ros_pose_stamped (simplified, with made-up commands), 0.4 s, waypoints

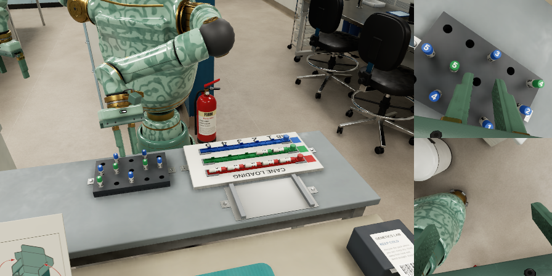R 320 -431 966, 0 0 -100, 0 -100 0, 110. L 530 226 932, 38 35 -85, 81 -57 13, 24. Base. Camera 1077 692 1457, -75 -32 -57, -39 92 0
right_pose: {position: {x: 0.3197, y: -0.4308, z: 0.9657}, orientation: {x: 1.000, y: -0.002, z: 0.001, w: 0.002}}
right_gripper: {position: 0.1100}
left_pose: {position: {x: 0.5300, y: 0.2262, z: 0.9320}, orientation: {x: -0.846, y: -0.459, z: -0.263, w: 0.067}}
left_gripper: {position: 0.0240}
base: {forward: 0.0000, left: 0.0000, turn_left: 0.000}

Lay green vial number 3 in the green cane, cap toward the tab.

right_pose: {position: {x: 0.3193, y: -0.4306, z: 0.9658}, orientation: {x: 1.000, y: -0.002, z: 0.001, w: 0.002}}
left_pose: {position: {x: 0.5520, y: 0.1893, z: 0.9210}, orientation: {x: -0.866, y: -0.354, z: -0.327, w: 0.133}}
